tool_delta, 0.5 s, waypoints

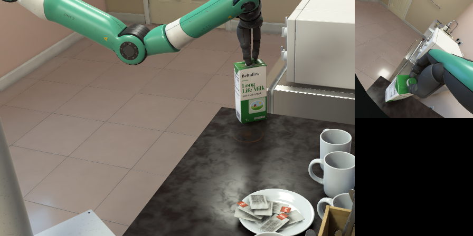R 166 677 1570, 0 100 0, 33 0 94, 19, tips 22 38 153, 34 78 155, 9 78 154. Camera 895, -4 49 87, 100 9 0

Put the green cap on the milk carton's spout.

R501502501500500604484t502509498i499495499m500495498
